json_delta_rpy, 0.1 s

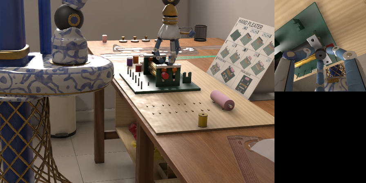R 449 43 928, 0 0 -100, -73 -69 0, 34, tips 0 -24 147, 22 13 147, -22 13 147. Base. Camera 296 -1752 1338, 2 96 -29, 100 -1 2

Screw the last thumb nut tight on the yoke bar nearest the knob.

{"arm": {"grip": 0.18, "thumb": {"thumb_x": 0.0, "thumb_y": 1.2, "thumb_z": 0.0}, "index": {"index_x": -1.0, "index_y": -0.6, "index_z": 0.0}, "middle": {"middle_x": 1.0, "middle_y": -0.5, "middle_z": 0.0}}}
